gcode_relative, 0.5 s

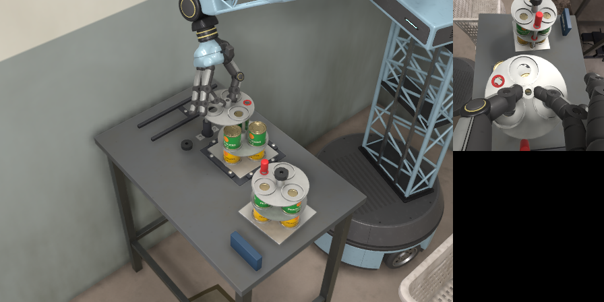R 716 51 234, -6 55 -83, 98 18 4, 14, tips 0 -20 175, 30 99 175, 0 17 177, -30 101 174. Base. Camera 1225 1204 1324, -28 -63 -72, -91 41 0

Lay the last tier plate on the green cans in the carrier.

G91 G1 X-37.7 Y15.9 Z-15.1 A0.0 B0.2 C20.2 S0.3
